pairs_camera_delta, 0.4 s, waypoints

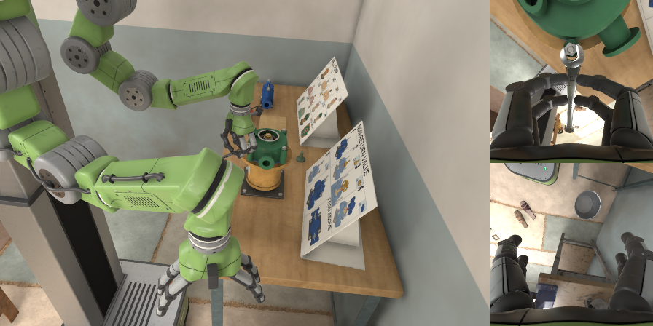R -58 226 562, -5 79 61, 98 -6 17, 126, tips 18 -82 142, 18 82 142, -18 82 142, -18 -82 142. L -22 -35 1054, -5 78 62, 64 50 -58, 9, tips 18 14 129, 18 -12 130, -18 -12 130, -18 12 130. Base. Camera 836, 5 -78 -62

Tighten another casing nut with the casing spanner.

R: position x=+0 y=+0 z=+0 rotation rx=-0.1 ry=+0.4 rz=+0.2 thumb thumb_x=+0 thumb_y=-1 thumb_z=+0 index index_x=+0 index_y=+0 index_z=+0 middle middle_x=+0 middle_y=+0 middle_z=+0 ring ring_x=+0 ring_y=-1 ring_z=+0 | L: position x=-8 y=+6 z=-8 rotation rx=+0.0 ry=-0.2 rz=-0.2 grip=-9 thumb thumb_x=+0 thumb_y=-15 thumb_z=-9 index index_x=-1 index_y=+24 index_z=-20 middle middle_x=-1 middle_y=+24 middle_z=-18 ring ring_x=-1 ring_y=-25 ring_z=-20 | base forward=+0 left=-1 turn_left=+0.0
